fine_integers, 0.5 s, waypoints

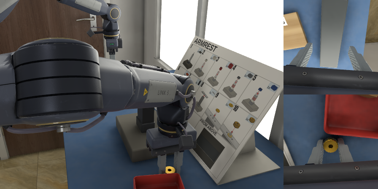R 594 -165 13, 0 -1 -100, -100 -1 0, 29. L 582 458 96, 0 0 -100, 17 99 0, 76. Base. Camera 368 -645 467, 27 87 -42, 95 -30 0
59400,-16478,1254,22264,-22138,87,2882,58221,45755,9557,2664,31279,-42,7553,0,0,0

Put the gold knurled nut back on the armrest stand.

59391,-16526,4573,23360,-20957,86,48,58223,45807,9537,2654,31261,-74,7553,-4,-13,-5
